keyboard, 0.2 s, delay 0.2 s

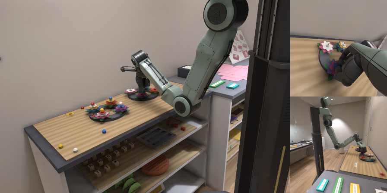R -46 456 1234, 0 100 0, 13 0 99, 2, tips 22 40 129, 25 68 131, 8 54 76, -13 51 68. Base. Camera 514, -2 37 93, 100 6 0

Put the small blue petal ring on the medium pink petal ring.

> thumb -1 -5 2 index 0 5 2
